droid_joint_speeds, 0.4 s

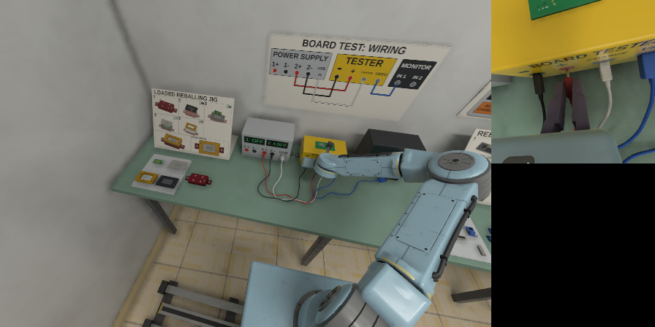R joints 40 72 58 112 -152 56 -94, 660 -9 54, 67 -1 -75, -2 -100 0, 10. Torso joints 524. Base. Camera 16 200 748, 64 13 -76, 20 -98 0

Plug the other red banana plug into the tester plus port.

[-0.04, 0.04, 0.00, -0.16, 0.10, -0.07, -0.10, 1.00, 0.001, 0.000, 0.000, 0.000]
